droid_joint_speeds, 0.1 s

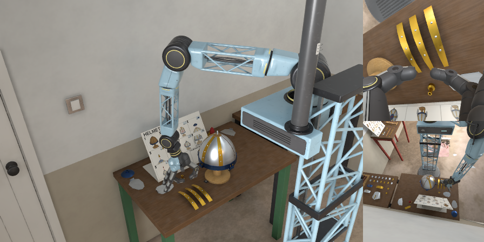R joints -38 79 -7 95 5 22 -32, 517 264 97, -16 -22 -96, 42 87 -27, 24, tips 0 -25 158, 30 123 158, 0 23 161, -30 125 157. Torso joints 857. Base. Camera -583 1009 1200, 73 -48 -49, -58 -81 -6

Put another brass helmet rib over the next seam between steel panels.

[0.17, 0.05, 0.28, 0.17, -0.39, -0.59, -0.57, 0.84, 0.000, 0.000, 0.000, 0.000, 0.000, 0.000, 0.000, 0.000, 0.000, 0.000, 0.000, 0.000, 0.000, 0.000, 0.000, 0.00]
